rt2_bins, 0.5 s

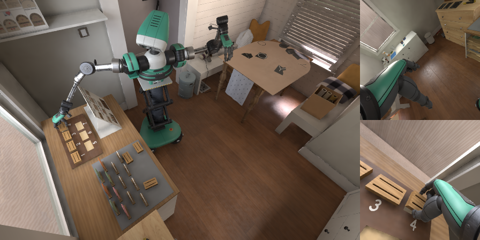R 65 -861 54, 2 -9 -100, 18 -98 9, 29, tips 15 16 124, 16 76 125, 6 45 63, -10 43 56, -22 42 51. L 343 392 591, 0 0 -100, -100 0 0, 96, tips 15 12 123, 21 -106 124, 4 -106 125, -13 -107 122, -28 -104 102. Base. Camera 1201 -421 1268, -52 32 -79, 44 89 6

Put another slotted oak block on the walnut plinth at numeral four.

0 128 128 127 128 128 128 218 128 128 128 128 128 128 128 128 128 128 128 128 128 128 128 128 128 128 128 128 128 0 128 128 128 128 128 128 128 128 128 128 128 128 128 128 128 128 128 128
